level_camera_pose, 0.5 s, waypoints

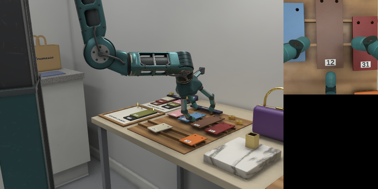R 203 322 1002, 40 89 21, 18 15 -97, 69, tips 0 -43 153, 37 21 152, -37 21 152. Base. Camera 1193, -1 24 97, 100 4 0
R551581501540589521518515403069t500500500i500500500m500500500 B500500500

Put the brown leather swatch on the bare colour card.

R551589500517598514515511402069i499500500
